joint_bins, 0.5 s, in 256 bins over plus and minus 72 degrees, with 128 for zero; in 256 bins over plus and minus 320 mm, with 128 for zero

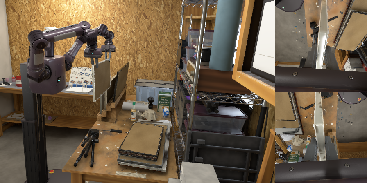R joints 158 33 -127 87 -85 64 47, 463 -168 611, 5 33 -94, -100 1 -5, 16. L joints 157 33 -127 86 -84 65 45, 468 174 609, 4 -35 -94, 100 -1 5, 16. Torso joints 838. Base. Camera 883 -1615 861, -8 96 -27, 99 10 6

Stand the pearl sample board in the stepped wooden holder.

128 128 128 128 128 128 129 1 128 128 128 128 128 128 128 1 128 126 140 129
